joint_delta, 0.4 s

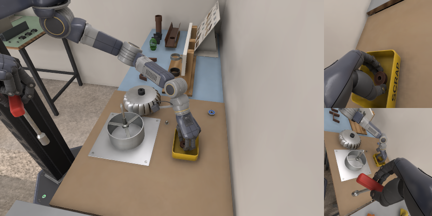R joints 58 92 -40 118 114 -94 9, 328 -136 386, 0 0 -100, 49 87 0, 16, tips 15 29 124, 24 60 125, 6 60 125, -10 43 56, -22 41 51. L joints 36 57 -74 57 68 -49 -23, 637 181 16, 0 0 -100, -81 59 0, 27, tips 15 -24 124, 24 -66 125, 6 -66 126, -10 -43 55, -22 -42 51. Torso joints 551. Base. Camera 768 -279 665, -33 65 -69, 89 45 0

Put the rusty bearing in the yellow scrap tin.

R500501500500500500500485t503525492i498488495m499489495r500500500l500500500 L502503501505499495504485t502478494i498510497m500512496r500500500l500500500
